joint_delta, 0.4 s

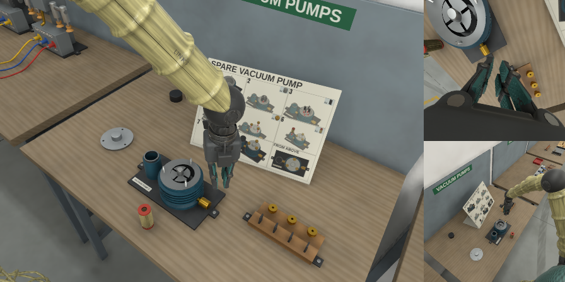R joints 146 8 -22 110 10 -36 105, 654 -463 1034, 0 0 -100, 70 -71 -1, 16. Torso joints 677. Base. Camera 237 -739 1653, 58 42 -70, 60 -80 2

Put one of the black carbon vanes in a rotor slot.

R465507451461559486594500 B500500500
